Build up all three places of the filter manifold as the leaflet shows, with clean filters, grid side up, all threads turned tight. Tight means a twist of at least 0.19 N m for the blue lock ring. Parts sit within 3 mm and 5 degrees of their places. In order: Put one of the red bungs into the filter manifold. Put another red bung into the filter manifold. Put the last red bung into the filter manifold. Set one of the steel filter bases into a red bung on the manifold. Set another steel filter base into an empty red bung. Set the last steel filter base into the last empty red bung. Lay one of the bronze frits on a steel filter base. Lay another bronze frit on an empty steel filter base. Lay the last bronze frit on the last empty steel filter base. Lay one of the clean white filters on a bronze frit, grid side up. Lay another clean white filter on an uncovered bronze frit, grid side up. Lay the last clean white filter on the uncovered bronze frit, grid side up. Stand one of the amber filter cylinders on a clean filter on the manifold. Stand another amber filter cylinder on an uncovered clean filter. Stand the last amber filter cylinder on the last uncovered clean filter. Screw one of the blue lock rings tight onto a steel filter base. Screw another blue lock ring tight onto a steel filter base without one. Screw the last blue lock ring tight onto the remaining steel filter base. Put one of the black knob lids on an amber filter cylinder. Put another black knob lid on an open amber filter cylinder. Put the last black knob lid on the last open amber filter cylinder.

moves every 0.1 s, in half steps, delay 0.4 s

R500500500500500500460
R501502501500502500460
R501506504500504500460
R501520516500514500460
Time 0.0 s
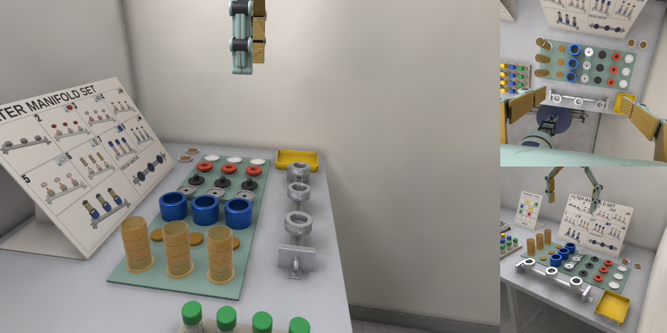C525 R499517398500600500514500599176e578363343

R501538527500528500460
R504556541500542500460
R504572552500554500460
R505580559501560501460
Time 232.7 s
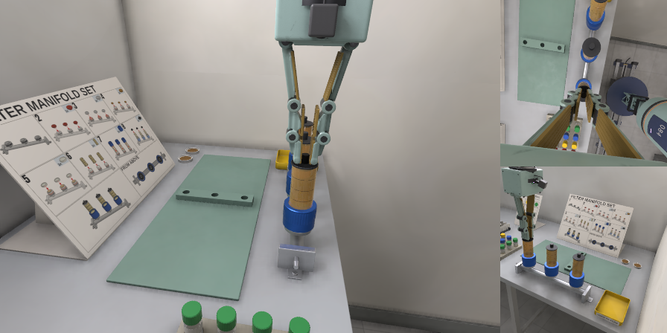C525 R523544362500600500599500487013e579360332

hold
hold
R500498500
R500496500
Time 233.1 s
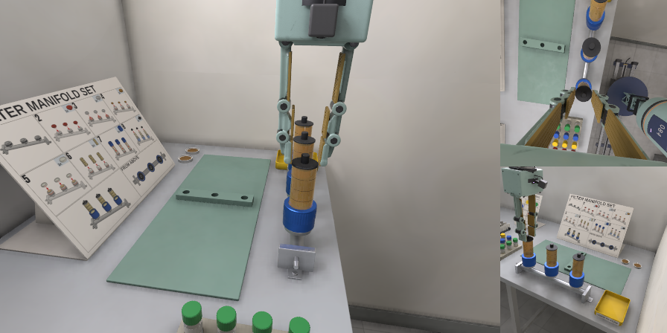C525 R523544362500600500599500487045e579360332

R500484500
R500466500
R500444500
R500426500
R500422500
R501430499
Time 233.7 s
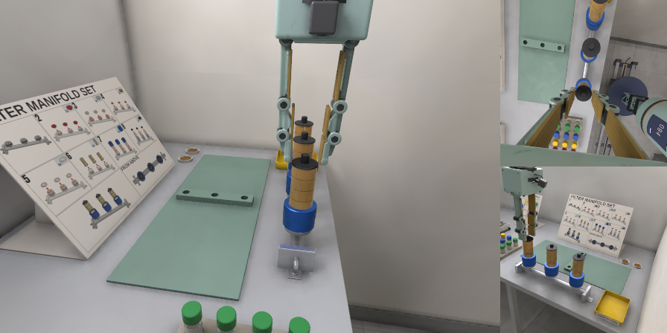C525 R523542362500600500599500487045e582358330

R500448500
R500464500
R500480500
R499492501
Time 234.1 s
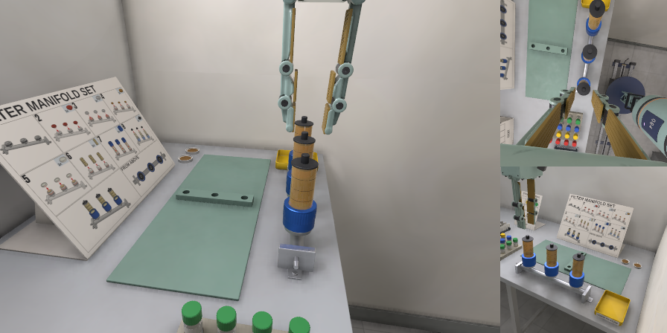C525 R523526362500600500599501487045e593352324

R500498500
R500500500
hold
hold
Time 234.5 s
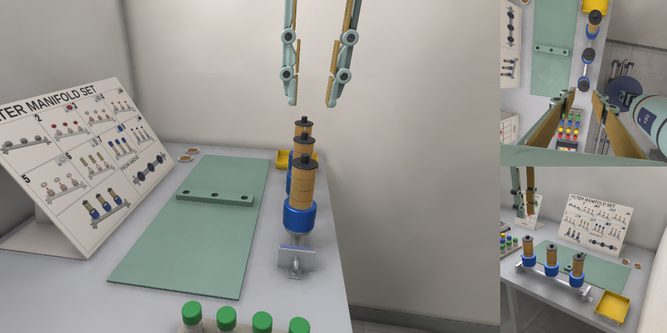C525 R523519362500600500599500487045e597351322

hold
hold
hold
hold
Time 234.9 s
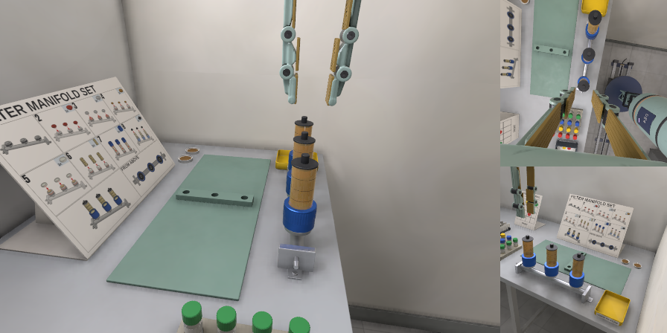C525 R523519362500600500599500487045e597351322

hold
hold
hold
hold
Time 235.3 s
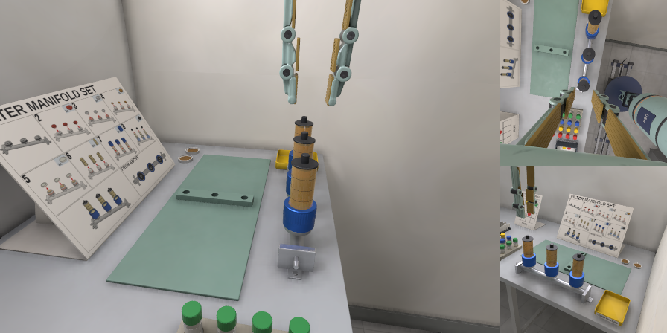C525 R523519362500600500599500487045e597351323

hold
hold
hold
hold
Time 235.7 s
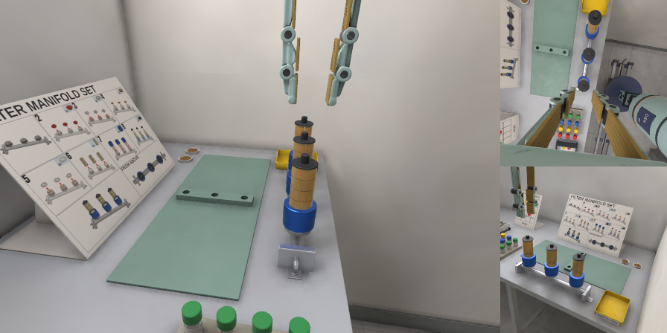C525 R523519362500600500599500487045e597351323

done
